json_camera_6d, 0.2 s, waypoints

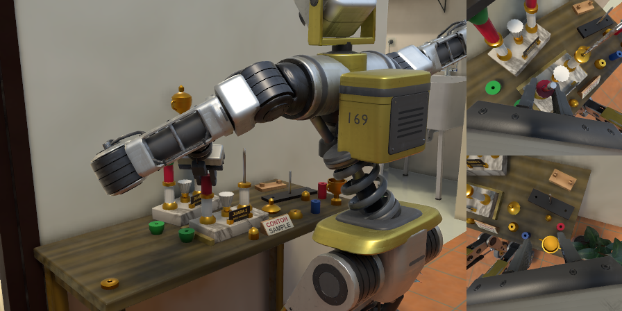R 298 -49 1553, -38 85 35, 33 -23 91, 50. L -70 65 1345, 10 63 77, 99 3 -16, 28. Base. Camera 532, -1 -97 -24
{"right": {"position": [0.298, -0.049, 1.553], "rotation": [-0.861, -0.469, 0.196, 0.333, -0.228, 0.915], "gripper": 0.050}, "left": {"position": [-0.070, 0.065, 1.345], "rotation": [0.124, -0.773, 0.623, 0.987, 0.030, -0.158], "gripper": 0.028}, "base": [0.000, 0.000, 0.000]}

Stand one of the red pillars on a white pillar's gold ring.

{"right": {"position": [0.298, -0.049, 1.553], "rotation": [-0.861, -0.469, 0.196, 0.333, -0.228, 0.915], "gripper": 0.050}, "left": {"position": [-0.070, 0.066, 1.345], "rotation": [0.125, -0.773, 0.623, 0.987, 0.033, -0.158], "gripper": 0.040}, "base": [0.000, 0.000, 0.000]}
